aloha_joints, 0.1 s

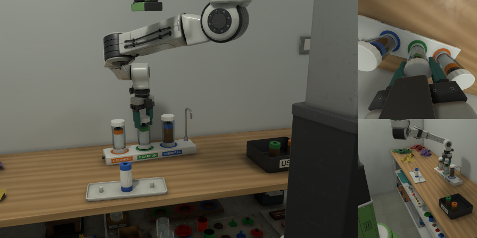R joints -40 78 109 67 -86 -68 133, 881 31 152, 0 0 -100, -31 95 0, 58. Torso joints 589. Base. Camera -515 594 613, 85 -45 -28, -47 -88 -2
[-0.699, 1.362, 1.901, 1.165, -1.504, -1.185, 2.317, 0.62, 0.589, 0.000, 0.000, 0.000]

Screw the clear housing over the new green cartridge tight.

[-0.699, 1.361, 1.901, 1.163, -1.504, -1.185, 2.318, 0.78, 0.589, 0.000, 0.000, 0.000]
